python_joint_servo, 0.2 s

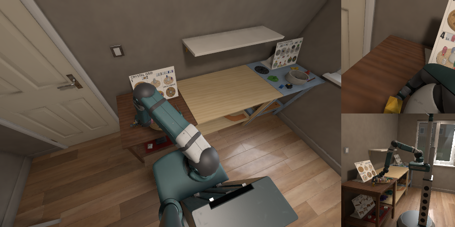R joints -26 64 106 -34 40, 557 283 795, 3 44 -90, 100 -7 0, 8, tips 15 31 125, 15 65 125, 7 44 67. Torso joints 721. Base. Head -19 56. Camera 7 150 1661, 53 -18 -83, -32 -95 0
arm.servo_j([-0.460, 1.123, 1.846, -0.599, 0.690])
arm.gripper.move(0.008)
arm.move_thumb(0.015, 0.031, 0.125)
arm.move_index(0.015, 0.065, 0.125)
arm.move_middle(0.007, 0.044, 0.067)
torso.move(0.721)
base.move(0.000, 0.000, 0.000)
head.move(-0.328, 0.977)

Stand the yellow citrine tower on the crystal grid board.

arm.servo_j([-0.456, 1.105, 1.859, -0.600, 0.695])
arm.gripper.move(0.000)
arm.move_thumb(0.015, 0.037, 0.123)
arm.move_index(0.015, 0.060, 0.124)
